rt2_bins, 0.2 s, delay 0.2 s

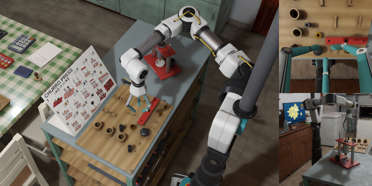R 445 -27 169, 0 -1 -100, -50 -86 1, 35, tips 0 -24 200, 21 12 200, -21 12 199. Base. Camera -22 767 1461, 31 -54 -78, -87 -50 0

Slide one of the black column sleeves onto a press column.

0 120 163 115 128 128 128 203 128 128 128 128 128 128 128 128 128 128 128 128
